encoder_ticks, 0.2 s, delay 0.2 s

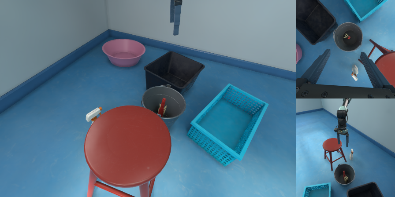R joints 74 74 -116 110 -110 59 20, 419 -43 715, 13 22 -97, 36 -92 -16, 80. Torso joints 528. Camera 484 -605 882, -15 68 -71, 95 31 9
2895,2889,730,3295,796,2715,2278,80,528

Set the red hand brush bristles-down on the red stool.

2930,2808,688,3365,529,2701,2538,80,528
